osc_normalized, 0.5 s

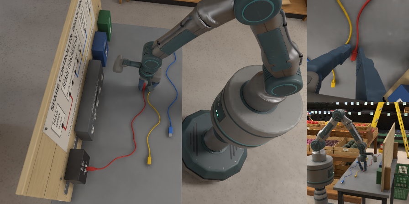R 550 -18 866, 11 -1 -99, 99 -3 11, 19. Base. Camera 548 491 1801, -5 -43 -90, -99 -6 8

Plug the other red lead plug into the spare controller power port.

[-0.002, 0.001, -0.035, 0.000, 0.000, 0.000, 1.00, 0.000, 0.000, 0.000]
